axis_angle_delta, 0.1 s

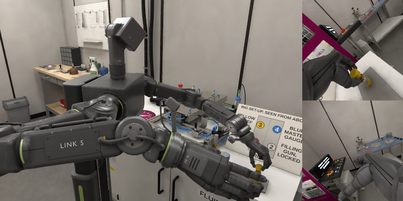R 454 -412 403, 67 61 -42, 67 -74 0, 81, tips 13 -10 103, 18 89 104, 3 90 105, -11 90 102, -24 88 86. L 656 56 91, 15 -9 -99, -85 50 -17, 23, tips 13 -19 105, 21 -54 106, 6 -55 106, -9 -33 56, -18 -32 50. Base. Camera 370 -769 650, -21 92 -33, 97 23 0

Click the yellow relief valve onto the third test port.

right position: 0.0 0.0 0.0; thumb: 0.0 0.0 0.0; index: 0.0 0.0 0.0; middle: 0.0 0.0 0.0; ring: 0.0 0.0 0.0; little: 0.0 0.0 0.0
left position: 0.0 0.0 0.0; gripper: 0.8; thumb: 0.0 -0.7 -0.1; index: -0.1 0.4 -0.1; middle: 0.0 0.3 -0.1; ring: 0.0 0.0 -0.1; little: 0.0 0.0 -0.1
base: 0.0 0.0 0.0
